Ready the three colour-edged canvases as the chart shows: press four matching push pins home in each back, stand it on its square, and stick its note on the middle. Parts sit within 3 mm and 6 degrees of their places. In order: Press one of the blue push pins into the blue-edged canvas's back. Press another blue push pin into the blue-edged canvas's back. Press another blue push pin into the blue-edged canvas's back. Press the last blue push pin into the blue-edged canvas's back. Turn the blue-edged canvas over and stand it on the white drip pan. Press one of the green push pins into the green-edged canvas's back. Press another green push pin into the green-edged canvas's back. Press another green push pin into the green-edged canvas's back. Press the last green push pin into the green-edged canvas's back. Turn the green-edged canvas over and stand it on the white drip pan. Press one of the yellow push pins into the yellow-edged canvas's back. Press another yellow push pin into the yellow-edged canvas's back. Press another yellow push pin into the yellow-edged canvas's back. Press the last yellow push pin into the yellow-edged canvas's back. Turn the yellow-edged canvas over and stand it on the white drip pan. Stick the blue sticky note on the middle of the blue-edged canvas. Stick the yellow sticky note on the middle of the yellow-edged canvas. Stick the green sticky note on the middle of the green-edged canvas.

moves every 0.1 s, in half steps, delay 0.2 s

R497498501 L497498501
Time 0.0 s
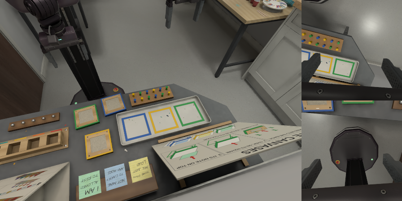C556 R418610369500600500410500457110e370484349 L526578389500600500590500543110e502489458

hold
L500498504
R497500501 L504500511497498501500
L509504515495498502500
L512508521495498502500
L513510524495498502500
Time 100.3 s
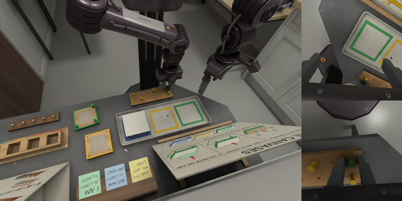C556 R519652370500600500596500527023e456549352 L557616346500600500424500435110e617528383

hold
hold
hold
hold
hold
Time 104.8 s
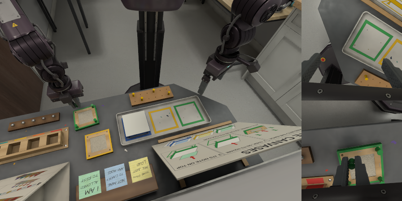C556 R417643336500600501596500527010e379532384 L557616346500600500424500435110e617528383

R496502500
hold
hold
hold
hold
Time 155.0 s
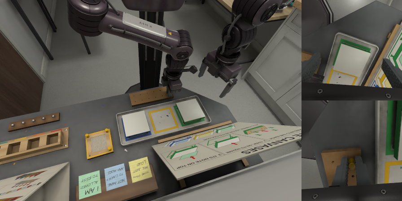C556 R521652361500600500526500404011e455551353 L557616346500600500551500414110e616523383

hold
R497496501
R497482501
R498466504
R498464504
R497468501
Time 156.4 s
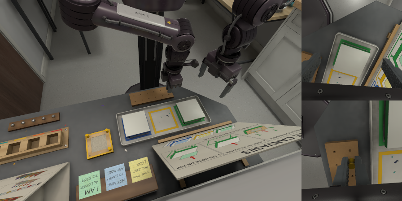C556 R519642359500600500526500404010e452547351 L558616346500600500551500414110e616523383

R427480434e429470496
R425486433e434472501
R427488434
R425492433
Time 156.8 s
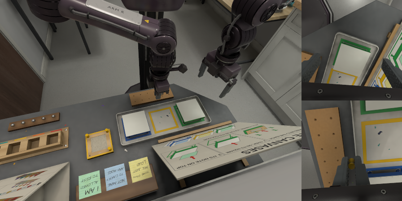C556 R504637345500600500526500404010e438541350 L557616346500600500551500414110e616523383

R425496433
R424496430
R424498430
R425500433
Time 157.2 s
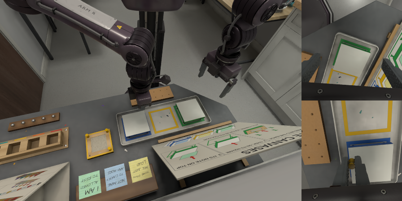C556 R487636330500600500527500404010e425537351 L557616346500600500551500414110e616523383

R425502433e476492509
R425504433498500499500e482494505
R425508433e490498502
R425510433
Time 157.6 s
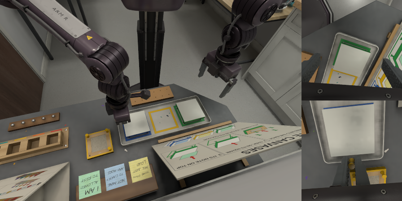C556 R471636315500600500527500404010e417535354 L557616346500600500551500414110e616523383

R425512433
R427516434
R432522438
R440526444
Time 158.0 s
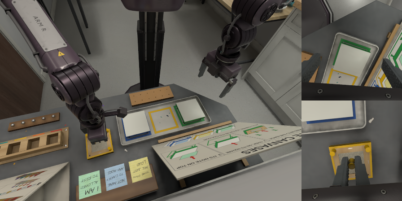C556 R454639299500600500526500404010e415535354 L557616346500600500551500414110e616523383

R453526459
R470520473
R486510492
hold
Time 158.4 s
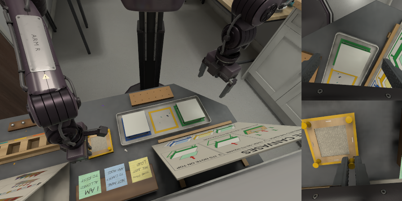C556 R442645288501600500527500404010e421540353 L557616346500600500551500414110e616523383

hold
hold
hold
R500500504
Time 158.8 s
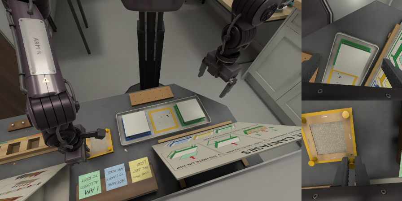C556 R441646287500600500526500404010e422542352 L557616346500600500551500414110e616523383

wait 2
R500498504
hold
R500502504
R500514504
R500528504
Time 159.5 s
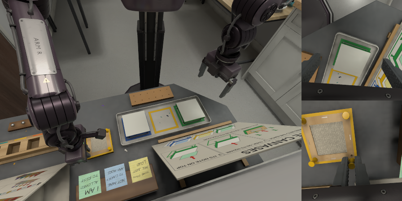C556 R441646287500600500526500404010e422542352 L557616346500600500551500414110e616523383

R499528502
R498520504
R498518504
R498522504
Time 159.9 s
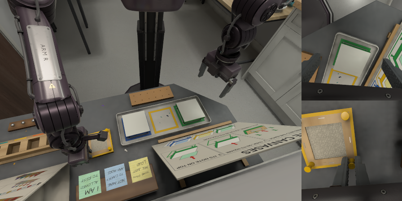C556 R441650287500600500526500404011e425545352 L557616346500600500551500414110e616523383

R498520504
hold
R498508504
R498502505
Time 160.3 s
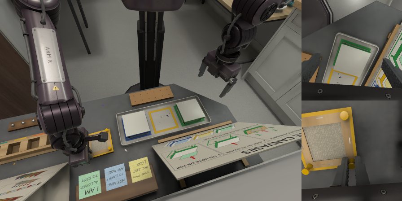C556 R441652287500600500526500404010e427547352 L557616346500600499551500414110e616523383

R498500505
hold
hold
R500498504
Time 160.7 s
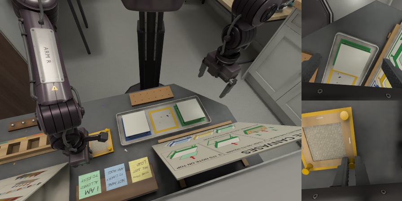C556 R441652287500600500527500404010e426546352 L557616346500600500551500414110e616523383

hold
hold
R498498504
R498498504500500500513
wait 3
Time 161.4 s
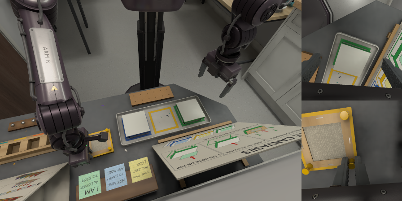C556 R441652287500600500527500404010e426546352 L557616346500600500551500414110e616523383

hold
hold
hold
hold
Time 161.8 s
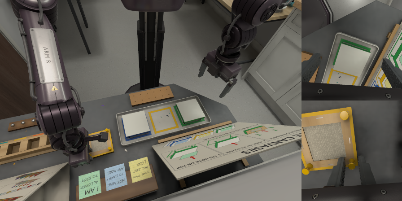C556 R441652287500600500527500404023e426546352 L557616346500600500551500414110e616523383

R498496504
R498480504
R498462505500500500540
R499444506500500500540
R501432507500498500540
R506422516500498500540
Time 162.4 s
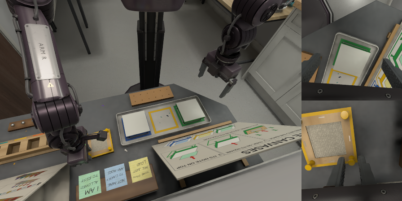C556 R441648287500600500526500404023e423543352 L557616346500600500551500414110e616523383

R509422528500498500540
R516462542500498500540
R522514554503498499540
R519554546503498499538
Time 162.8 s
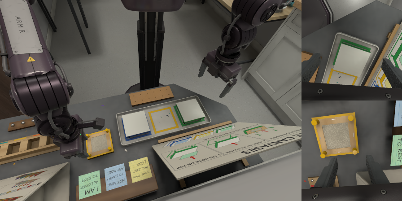C556 R442632290500600499528499404057e415533354 L557616346500600500551500414110e616523383

R512570527500498500500
R505562513
R501542507e519518493
R499520506e513506495
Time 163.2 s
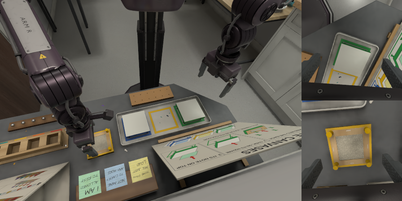C556 R446641299500600500529500404110e412537356 L557616346500600500551500414110e616523383

R500504504e508506497
hold
hold
hold
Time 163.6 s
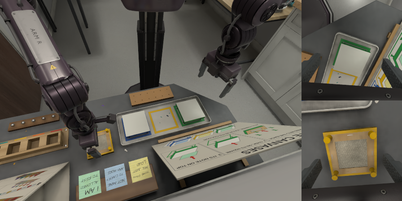C556 R447647300500600500529500404110e413540355 L557616346500600500551500414110e616523383

hold
R499498502
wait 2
R502518501500498500500
R504538502
R505540504
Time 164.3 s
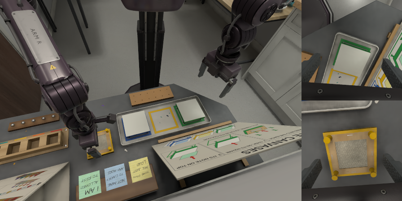C556 R447647299500600500529500404110e413540355 L557616346500600500551500414110e616523383

R501532503
R499518502
R498504504
hold
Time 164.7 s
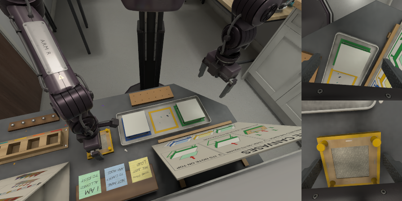C556 R448655299500600500530500405110e417545355 L557616346500600500551500414110e616523383

R499498502500500500480
R499498502
hold
hold
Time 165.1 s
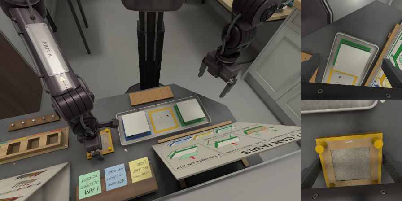C556 R447655299500600500530500405110e417545355 L557616346500600500551500414110e616523383

hold
hold
L497498501501500503500
L491496500500496509500
R499494502 L484494497500490515500
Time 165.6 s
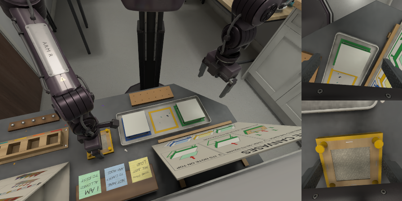C556 R448656299500600500530500405098e417545355 L557616346500600500551500414110e616523383

R500472504499500497500 L477490494501484522500
R504450506500500496500 L470488493501482527500
R517444512501502483500 L468488492503482528500
R529448518503506470500 L470488493505480528500
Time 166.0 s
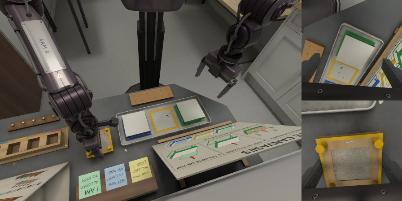C556 R448652299501600500530499405098e415544355 L553615344486599500558508419110e619524387

R536452523502508466500 L468486492504480530500
R539454525503506464500 L468486492504482530500
R541456525503506464500 L469486490506484529500
R543458526503506464500 L469486490506482529500
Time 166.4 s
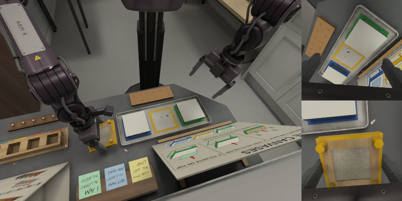C556 R455640303522598500526494403098e405540360 L546612342465594500566525429110e622528393

R544458529504506462500e463502529 L471486491508482530500
R544456529504506462500e466506526 L471484491508484530500
R543454526505506465500 L471484491511484529500
R542456528506506463500 L470484493511486529500
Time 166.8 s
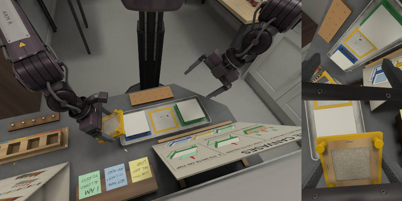C556 R464631308548588501519490402098e395540367 L540609340445583499567544440110e624531397

R542456528506504463500 L471484491511486529500
R542458528505504465500 L473484492513486530500
R542458528506504463500 L473482492513488530500
R544456529506504463500 L473482492513488530500
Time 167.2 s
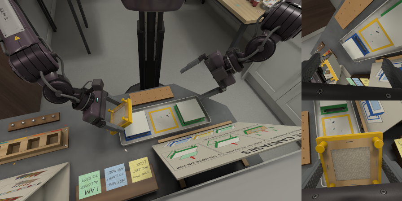C556 R474621314570571501512490401098e388543374 L533606338428569499561563452110e625534399

R542456528508504464500 L473484492515488531500
R542456528508504464500 L473484492515490531500
R540456527506502463500 L473482492515490529500
R540454529506502463500 L473482492517492530500e493516486
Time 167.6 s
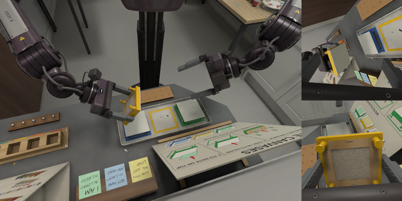C556 R484612319587549502506492400098e384548380 L527603336414551499548581466110e625537399

R540454529508502464500 L473482492517492530500e492516483
R540456529507502466500 L473482492517494530500
R538456528507502466500 L476482491517494530500
R535460525508502468500e508528506 L475482493517496530500
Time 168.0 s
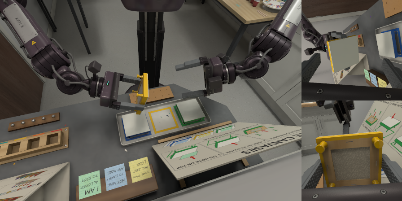C556 R493602325597524502503496400098e382555385 L521599333405530499530593480110e624540397

R528468521505500474500e508520501 L477482494517496530500
R518478515504500482500e509518500 L479484493516498527500
R507488508 L485488495512498521500
R503496503499500497500 L488490497507498514500
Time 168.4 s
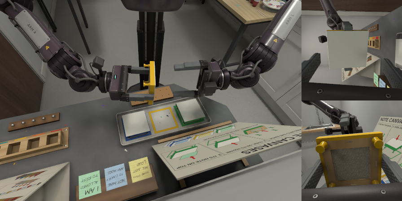C556 R500594330600502502502500400098e383560387 L516595331400509499509599495110e622547394

L495494502504500506500
hold
hold
L478498505
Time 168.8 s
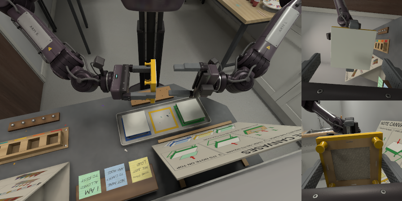C556 R501594330600500502502500400098e384561387 L514594330400500499500600500110e620551393

L456498511
L447498511
R497498503 L447498506
L454498503
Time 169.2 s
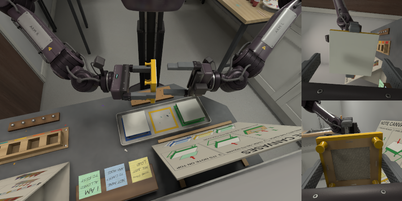C556 R501594330600500502502500400098e384561387 L508594332400500499500600500110e619552392

L468500503
L483500503
hold
hold
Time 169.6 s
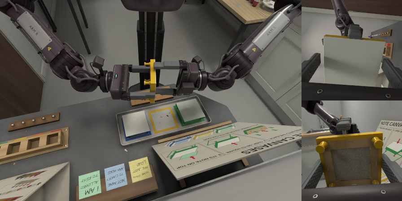C556 R501594330600500502502500400098e384561387 L499594332400500499500600500110e616555388

L501498503500500500480
hold
hold
hold
hold
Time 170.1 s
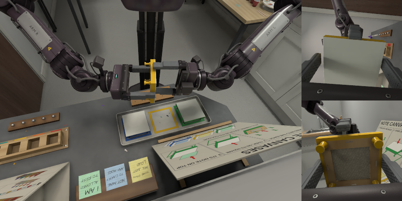C556 R501594330600500502502500400098e384561387 L499594332400500499500600500101e616555387

hold
hold
hold
R501500503500500500512
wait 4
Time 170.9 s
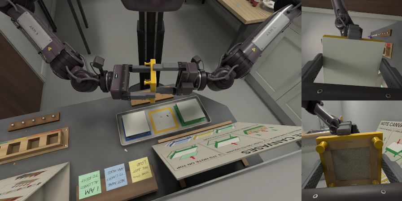C556 R501594330600500502502500400103e384561387 L499594332400500499500600500098e616555387

R499498502
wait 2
R484498501
R458498501
R437500502503500503500 L512500503
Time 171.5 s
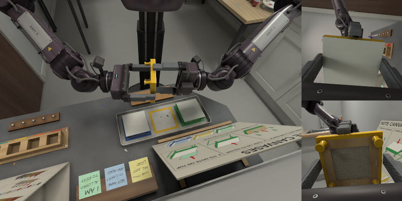C556 R500594330600500502502500400110e384561387 L499594332400500499500600500098e616555387

R428502503504500511500 L533502504499500497500
R437506502505500518500 L539510502501500489500
R457510507507500527500 L522524501504500477500e508470497
R467516509509502533500 L506534501508498468500
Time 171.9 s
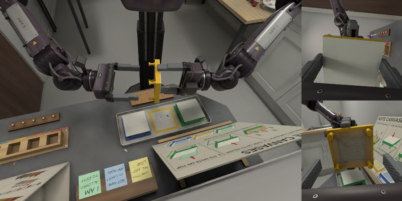C556 R487594330600506501501502400110e379556392 L503594332400502499502600500098e617554389

R467518509510502535500 L500536500508498464500
R466518511510502535500 L502538501506500463500
R468516512508504535500 L502538501505500465500
R468518512508504535500 L504536502507498466500
